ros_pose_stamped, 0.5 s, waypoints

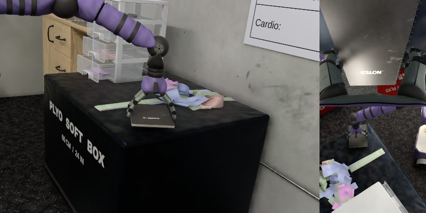R 636 350 637, 0 0 -100, 95 31 0, 126, tips 18 -83 141, 18 83 141, -18 82 141, -18 -83 140. Camera 838 -770 1068, -15 93 -33, 98 19 10
pose: {position: {x: 0.6360, y: 0.3505, z: 0.6371}, orientation: {x: -0.589, y: -0.808, z: -0.001, w: 0.002}}
gripper: {position: 0.1261}
thumb: {thumb_x: 0.0184, thumb_y: -0.0832, thumb_z: 0.1408}
index: {index_x: 0.0184, index_y: 0.0826, index_z: 0.1412}
middle: {middle_x: -0.0184, middle_y: 0.0825, middle_z: 0.1408}
ring: {ring_x: -0.0184, ring_y: -0.0834, ring_z: 0.1404}

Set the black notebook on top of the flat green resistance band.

pose: {position: {x: 0.6026, y: 0.3977, z: 0.6564}, orientation: {x: -0.712, y: -0.702, z: 0.001, w: 0.001}}
thumb: {thumb_x: 0.0184, thumb_y: -0.0438, thumb_z: 0.1497}
index: {index_x: 0.0184, index_y: 0.0209, index_z: 0.1485}
middle: {middle_x: -0.0184, middle_y: 0.0239, middle_z: 0.1482}
ring: {ring_x: -0.0184, ring_y: -0.0223, ring_z: 0.1483}
